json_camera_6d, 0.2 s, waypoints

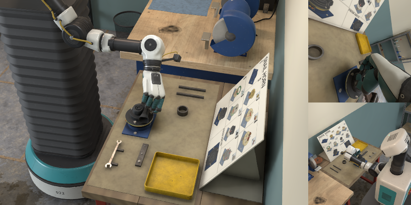R -14 24 1411, -31 79 52, 35 61 -71, 5, tips 18 32 106, 18 61 108, 6 43 74, -10 40 67, -21 39 59. Base. Camera 1010, 0 -76 -65
{"arm": {"position": [-0.014, 0.024, 1.411], "rotation": [0.884, 0.032, 0.467, 0.354, 0.607, -0.712], "gripper": 0.005, "thumb": [0.018, 0.032, 0.106], "index": [0.018, 0.061, 0.108], "middle": [0.006, 0.043, 0.074], "ring": [-0.010, 0.040, 0.067], "little": [-0.021, 0.039, 0.059]}, "base": [0.000, 0.000, 0.000]}

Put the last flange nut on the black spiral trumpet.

{"arm": {"position": [-0.025, 0.051, 1.360], "rotation": [0.939, -0.105, 0.328, 0.321, 0.615, -0.720], "gripper": 0.005, "thumb": [0.018, 0.033, 0.106], "index": [0.018, 0.062, 0.108], "middle": [0.006, 0.044, 0.074], "ring": [-0.010, 0.040, 0.066], "little": [-0.021, 0.039, 0.059]}, "base": [0.000, 0.000, 0.000]}
